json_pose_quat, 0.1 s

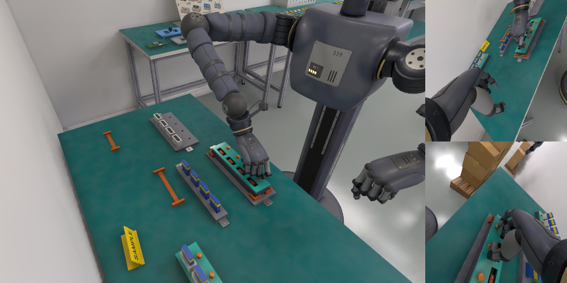R 441 21 44, 1 0 -100, 14 99 1, 23, tips 16 20 105, 17 74 105, 6 44 74, -10 40 66, -21 39 60. L 406 315 185, -1 1 -100, -74 67 1, 27, tips 15 -18 124, 15 -76 125, 7 -43 74, -10 -40 66, -21 -39 59. Base. Camera 919 357 646, -51 -57 -64, -75 66 1
{"right": {"position": [0.441, 0.021, 0.044], "rotation": [0.007, 0.070, 0.998, 0.002], "gripper": 0.023, "thumb": [0.016, 0.020, 0.105], "index": [0.017, 0.074, 0.105], "middle": [0.006, 0.044, 0.074], "ring": [-0.010, 0.040, 0.066], "little": [-0.021, 0.039, 0.060]}, "left": {"position": [0.406, 0.315, 0.185], "rotation": [0.000, -0.404, 0.915, 0.007], "gripper": 0.027, "thumb": [0.015, -0.018, 0.124], "index": [0.015, -0.076, 0.125], "middle": [0.007, -0.043, 0.074], "ring": [-0.010, -0.040, 0.066], "little": [-0.021, -0.039, 0.059]}, "base": [0.000, 0.000, 0.000]}

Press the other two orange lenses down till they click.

{"right": {"position": [0.441, 0.019, 0.019], "rotation": [0.000, 0.067, 0.997, -0.030], "gripper": 0.024, "thumb": [0.018, 0.020, 0.106], "index": [0.016, 0.076, 0.109]}, "left": {"position": [0.410, 0.317, 0.183], "rotation": [-0.002, -0.404, 0.915, 0.007], "little": [-0.022, -0.039, 0.060]}}
